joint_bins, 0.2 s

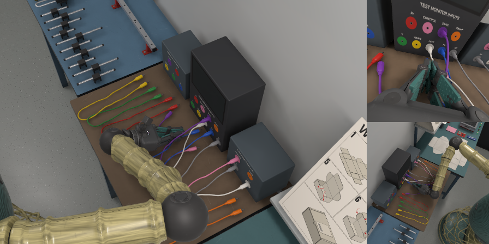R joints 94 24 56 119 12 94 124, 749 -23 32, 93 -14 -34, -15 -99 0, 2. Torso joints 613. Camera 367 -743 1333, 27 48 -83, 87 -49 0

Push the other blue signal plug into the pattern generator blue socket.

127 121 127 130 125 132 132 0 129
